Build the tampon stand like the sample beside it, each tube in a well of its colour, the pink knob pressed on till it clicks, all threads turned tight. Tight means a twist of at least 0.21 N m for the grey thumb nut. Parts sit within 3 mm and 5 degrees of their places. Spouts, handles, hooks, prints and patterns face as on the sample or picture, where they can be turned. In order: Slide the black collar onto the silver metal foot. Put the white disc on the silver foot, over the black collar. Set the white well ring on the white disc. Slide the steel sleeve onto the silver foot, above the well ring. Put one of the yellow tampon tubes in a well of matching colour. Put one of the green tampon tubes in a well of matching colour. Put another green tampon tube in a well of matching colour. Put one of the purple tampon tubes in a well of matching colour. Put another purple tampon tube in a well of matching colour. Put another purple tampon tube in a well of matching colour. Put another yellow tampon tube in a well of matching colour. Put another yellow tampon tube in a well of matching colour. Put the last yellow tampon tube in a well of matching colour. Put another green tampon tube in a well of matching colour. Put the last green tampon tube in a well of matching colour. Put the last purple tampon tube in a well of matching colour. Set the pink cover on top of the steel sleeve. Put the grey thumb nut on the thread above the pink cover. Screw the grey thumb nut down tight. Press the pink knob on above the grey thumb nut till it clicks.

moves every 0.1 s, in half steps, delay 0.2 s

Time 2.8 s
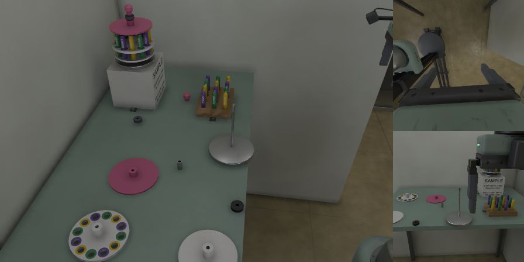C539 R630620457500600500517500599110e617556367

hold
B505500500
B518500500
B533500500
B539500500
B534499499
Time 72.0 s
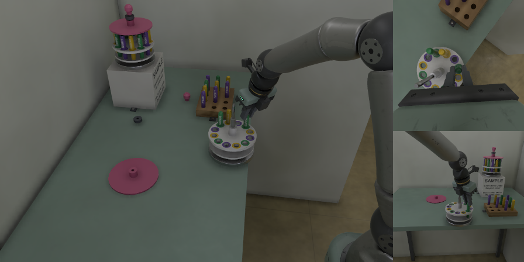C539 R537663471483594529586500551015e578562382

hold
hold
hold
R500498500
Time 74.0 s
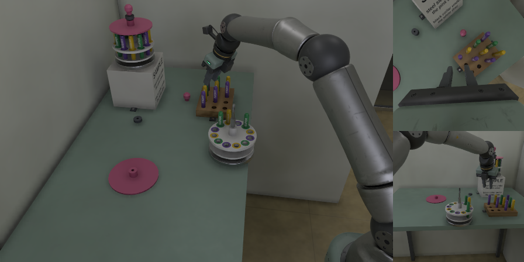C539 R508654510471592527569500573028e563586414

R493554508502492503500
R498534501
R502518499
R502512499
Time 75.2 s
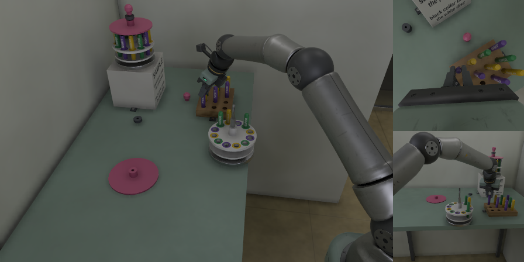C539 R504671517466590526560500580015e562596422

hold
R500490500500500500496
R500474500500500500509
R504450499
R509426495
R525416483
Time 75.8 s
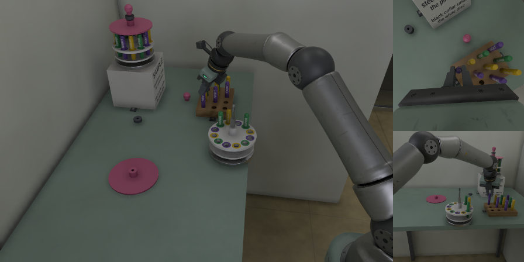C539 R504667516466590526560500580015e562595422

R545426467
R562446449
R565466434
R564482422
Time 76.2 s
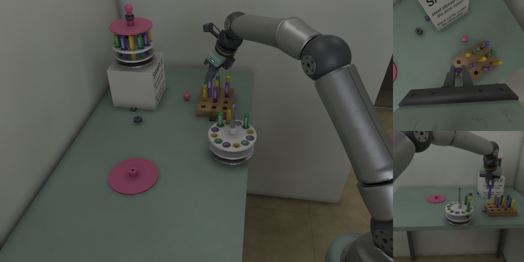C539 R511650511466590526561500580015e567586416

R559492416
R551496412
R540500408
R530506415
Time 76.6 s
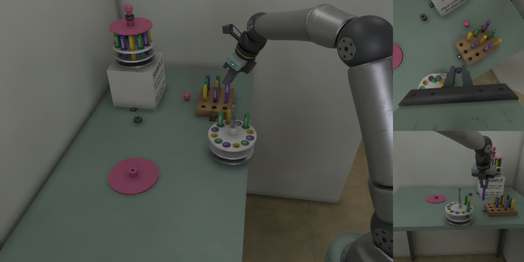C539 R525647494466590526561500580015e577570400

R519512430
R509516453
R503518478
R501518494
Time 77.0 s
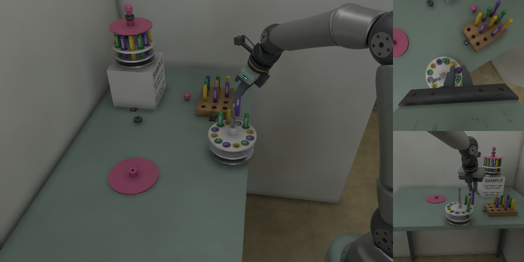C539 R530648477466590526561500580015e584562386

R500514500
R500508500
hold
R501502502
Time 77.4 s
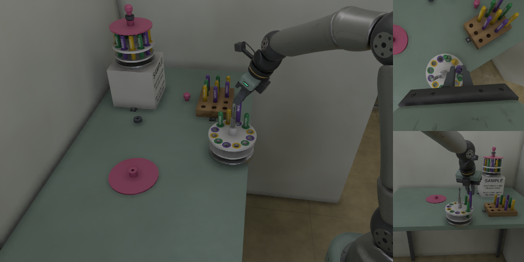C539 R530652475466590526560500580015e585561385

hold
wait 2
R500502500
R500506500
R500510500
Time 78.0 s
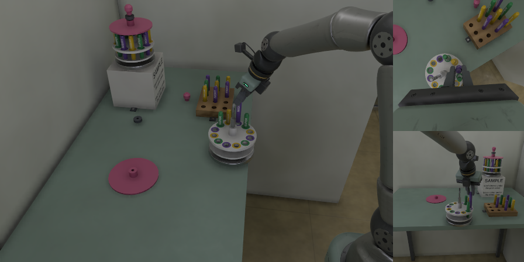C539 R531652476466590526560500580015e584561385

R500510500
R500510500
R500508500
hold
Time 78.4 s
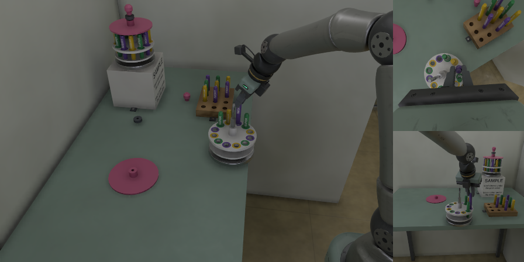C539 R531654475466590526560500580015e584562386

hold
hold
R500500500
hold
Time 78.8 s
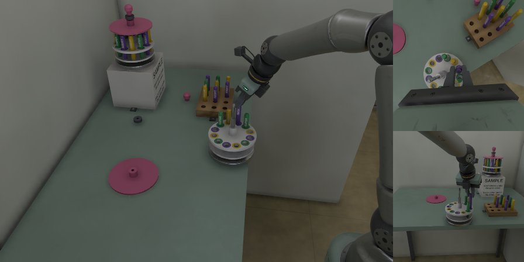C539 R531655475466591526560500580015e584562386

R500512500
R500528500
R500536500
R502532499
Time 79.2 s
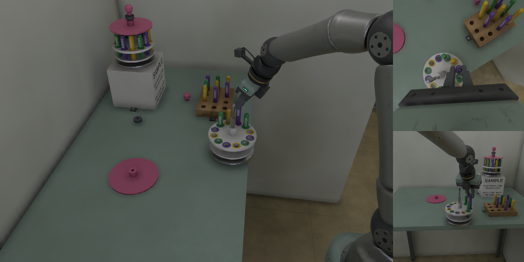C539 R531657475466590526560500580015e584562387

R500522500
R499512498
R499506498
R500502500
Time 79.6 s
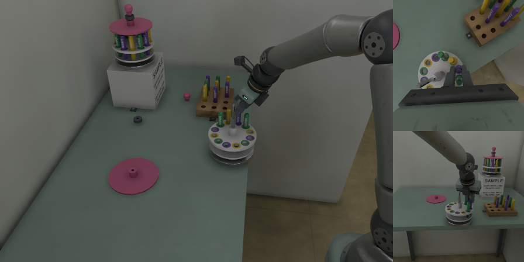C539 R531663475466590526561500580015e583563389

hold
hold
R500500500500500500510
R500500500500500500504
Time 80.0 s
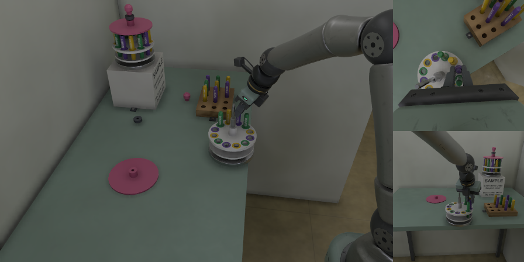C539 R531663475466590526560500580015e583563390

hold
hold
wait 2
R500480500
R498458501
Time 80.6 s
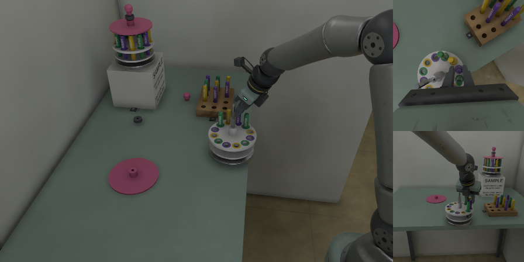C539 R531663475466590526560500580019e583563390

R495434514500506500500
R490422533500514500509
R482440562500518500500
R473468589499518498500
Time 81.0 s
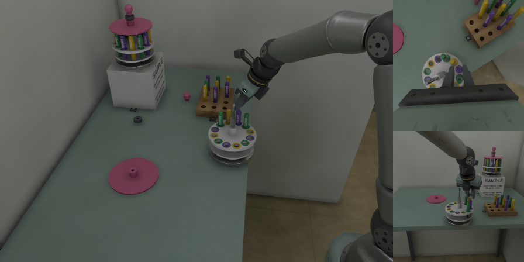C539 R530655477467590526562500579019e583562387

R469494603499516498500
R467510604500518500500
R467520604501518502500
R469530603503516500500
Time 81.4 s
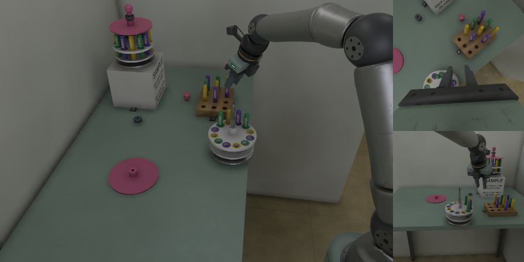C539 R525646494471591530572500570028e576568396

R471544596503510500500
R474558587
R482572562
R490576533
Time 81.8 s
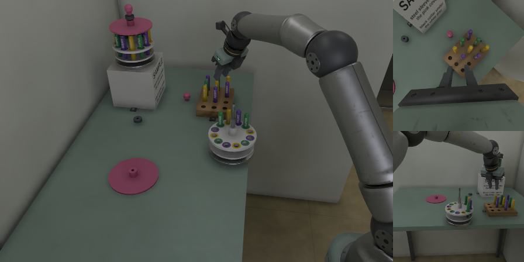C539 R518652516475591533579500561028e566584414

R495560514
R498540504
R500522500
R500512500
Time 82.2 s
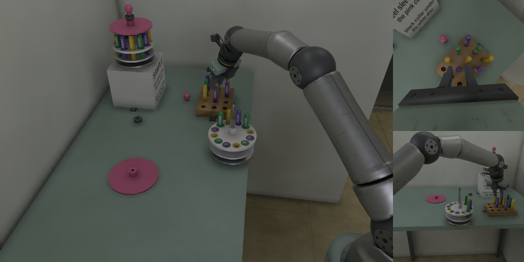C539 R515667525475591533579500561028e563596423

hold
hold
hold
R500500500500502500486
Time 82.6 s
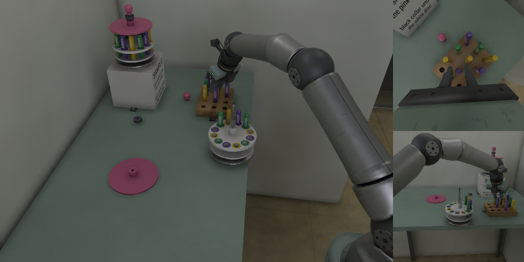C539 R515671525474591534579500561028e563597424

hold
hold
R502500499500498500497
hold
R500500500
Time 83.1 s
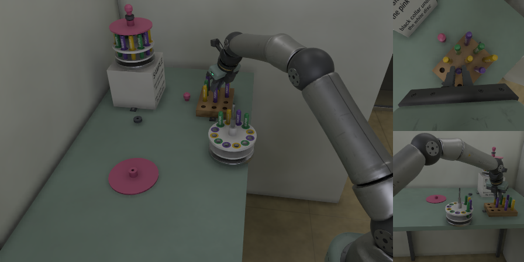C539 R515671525475591534580500561015e563597423

R498490501500500500496
R500472500500500500509
R498444497
R493416491
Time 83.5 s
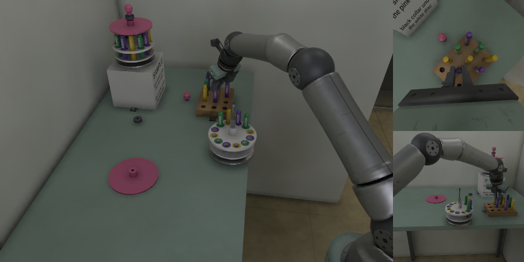C539 R515670525474591534579500561015e563596423

R483406472
R472414448
R466432425
R469452408
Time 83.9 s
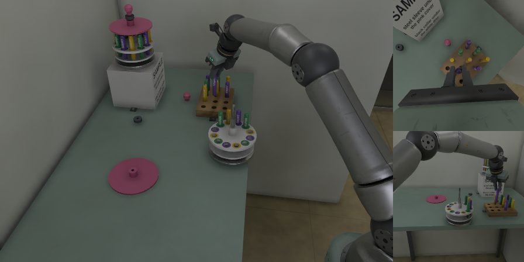C539 R513654522474590534579500561015e563591419

R474470398
R483484394
R492492392
R499496389
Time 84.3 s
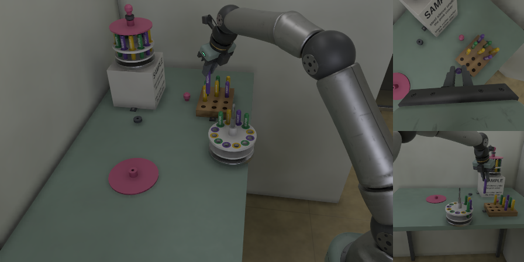C539 R507642503474590534579500561015e564577404

R508500390
R519504391
R529508394
R537512398497502500500
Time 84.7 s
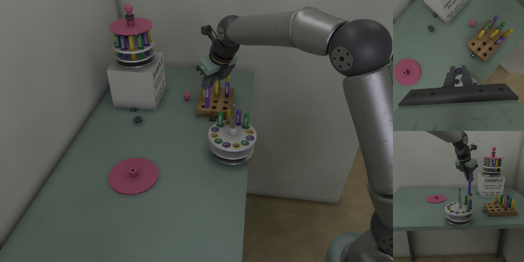C539 R506641479474590534579499561015e570566385

R541520407
R545528421
R537532446
R520532474
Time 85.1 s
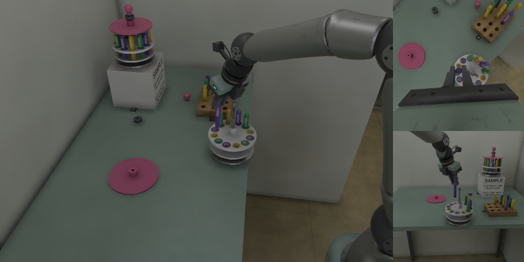C539 R514644457474590534580500560015e582558371

R505526493
R500516500
R498508501
hold
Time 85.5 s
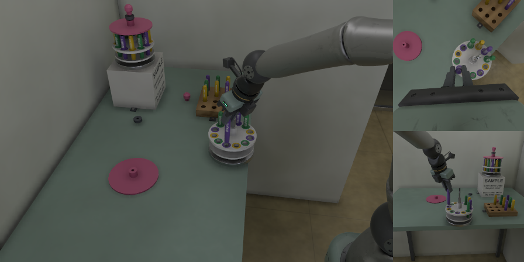C539 R519651449474591533580500561015e586557367

R500502500
hold
hold
hold
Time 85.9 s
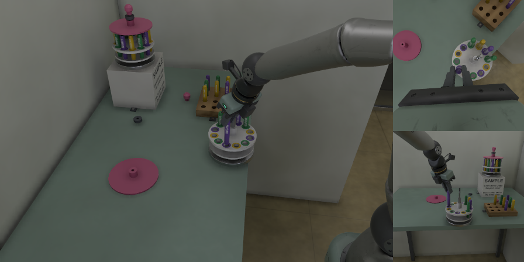C539 R519652449474591533580500561015e585557368

R500502500
R500504500
R500508500
R500514500
R500522500
R500526500
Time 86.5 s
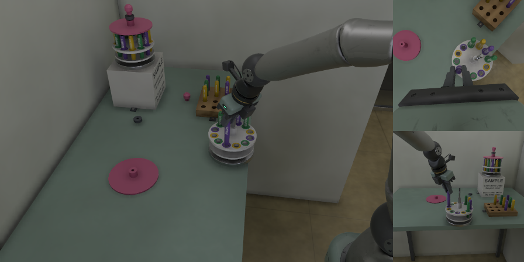C539 R519653449475591533580500561015e585557368

R500528500
R500526500
R500522500
R500518500
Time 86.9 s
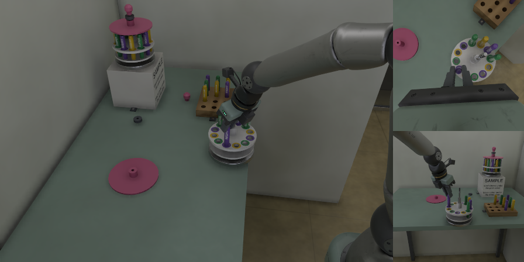C539 R519658449475591533580500561015e583558370

R500512500
R500506500
hold
R500502500
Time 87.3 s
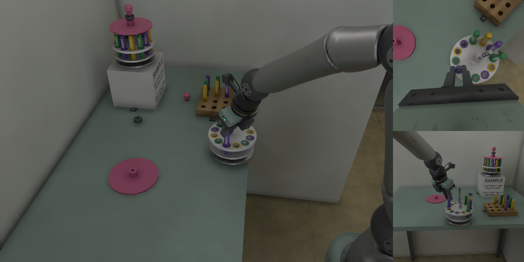C539 R519662449474591533580500561015e581558371

hold
hold
R500500500500500500510
R500500500500500500504
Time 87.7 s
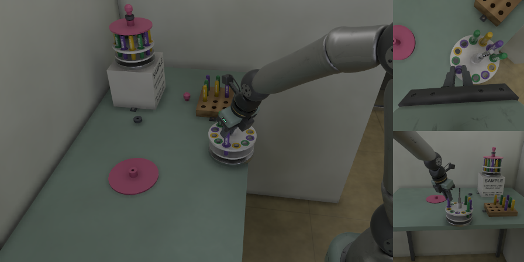C539 R519663449474591533580500561015e581559371

hold
hold
hold
hold
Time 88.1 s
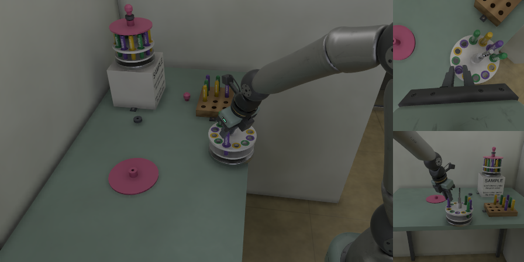C539 R519663449474591533580500561019e581559371

hold
R500482500
R501462502
R501434507503510500500
R498414514503522500509
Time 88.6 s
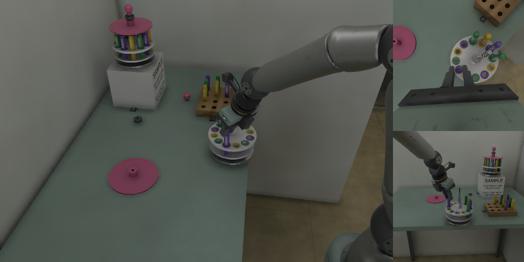C539 R519660449474591533580500561019e581558371

R496408531503530500500
R493418553503532500500
R492442577503530500500
R491466593504530502500
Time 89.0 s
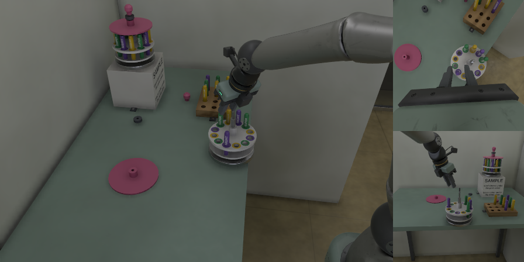C539 R519642455480590539589499546028e585557367

R496490602504530502500
R500504604506530501500
R503514604504532499500
R506520602504530502500
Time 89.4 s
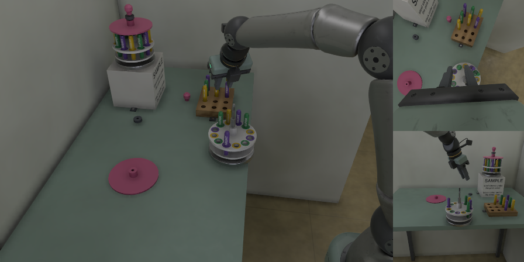C539 R517636475489589545597499524028e575561375

R510526601504530502500
R515530600506530501500
R514534599506528501500
R517536596504522502500
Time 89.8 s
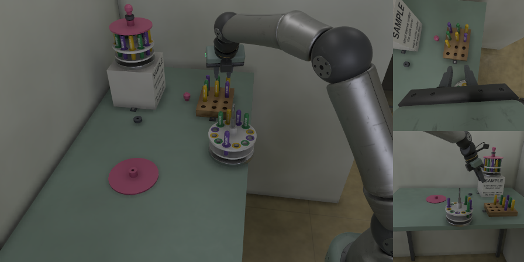C539 R519640498500588548600499501028e561570389

R520540594503512500500
R520546591
R521554585
R524562576
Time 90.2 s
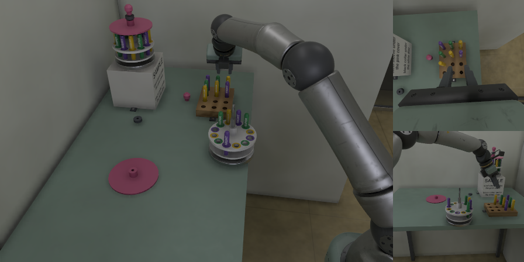C539 R523649519507587549599499487028e554584405

R518568552
R509570528
R503554510
R502534503500500500500
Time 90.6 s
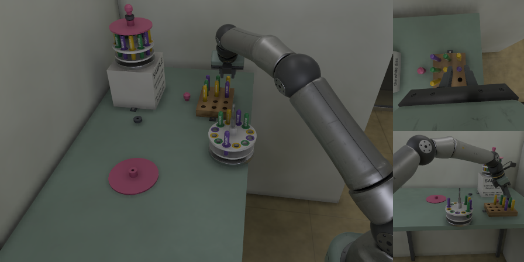C539 R527663533507587549599500487028e554598419

R502518499
R500510500
hold
hold
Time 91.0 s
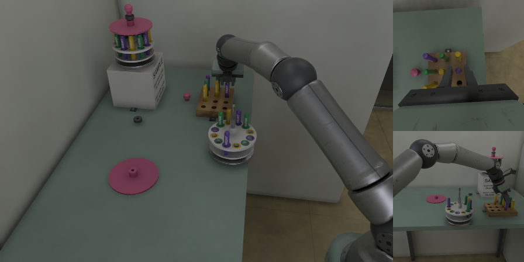C539 R528670534507587549599500487028e553601421

R500500500
hold
R500500500500500500486
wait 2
R500500500500500500497
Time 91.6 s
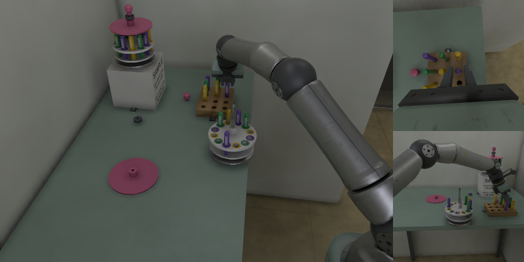C539 R528670534507587549599500487015e553601421

hold
R500500500500500500496
R500498500500500500509
R500484500
R499464498
R493436495
R483416488
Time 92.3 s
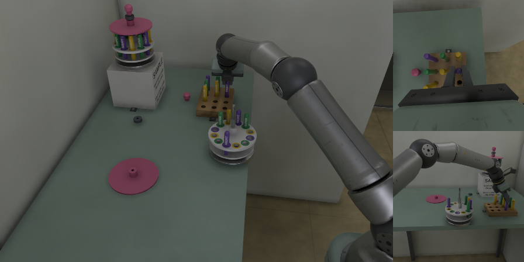C539 R528668533507587549599500487015e553601421

R468414472
R456424456
R449434441
R450442433
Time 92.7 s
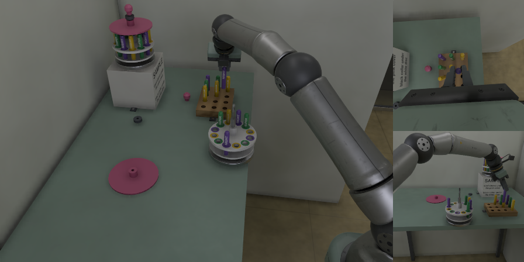C539 R523651529507587550599500487015e554596417

R455450423
R460454417
R467458412
R476464407
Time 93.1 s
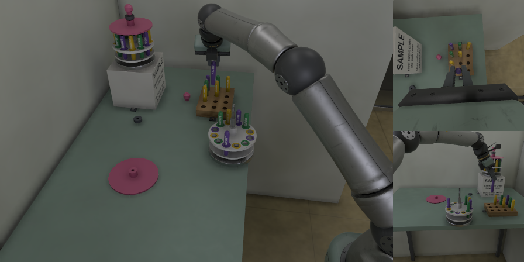C539 R512638513507586550599500487015e551588406

R486470404
R494476401
R504490401
R510508403
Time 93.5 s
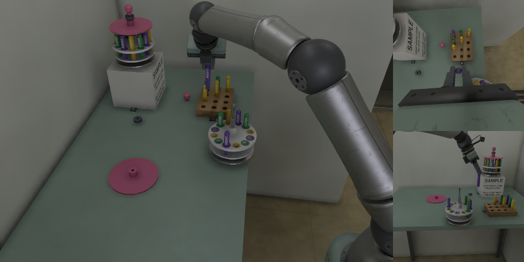C539 R508631493507586550599500487015e552576390

R519536414
R521562433
R516574459
R510574480
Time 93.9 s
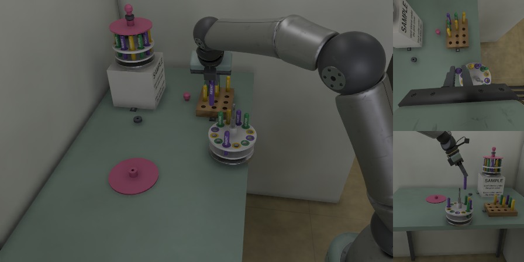C539 R510635473507586550599500487015e560567374

R505558493
R503536498
R500518500
R498510501
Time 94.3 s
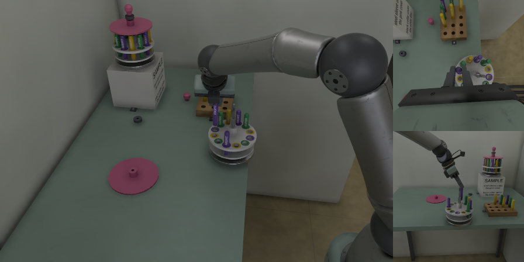C539 R512649469507587550599500487015e559566372

R500506500
hold
R500500500
hold
